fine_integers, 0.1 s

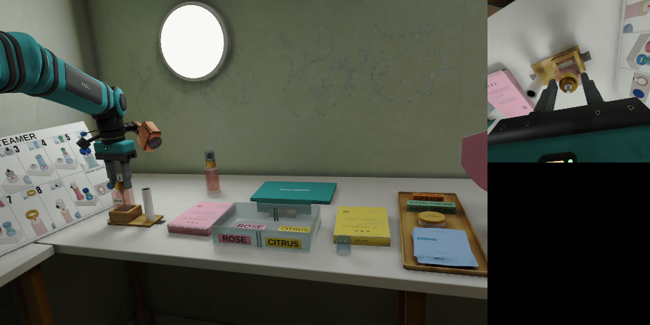R 603 -481 870, 0 0 -100, 93 36 0, 44. Camera -427 -98 1168, 75 -61 -25, -64 -76 -9
60342,-48074,87049,-17738,-25906,-11,4390

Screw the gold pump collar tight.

60279,-48128,86983,-8334,-30257,-12,4390
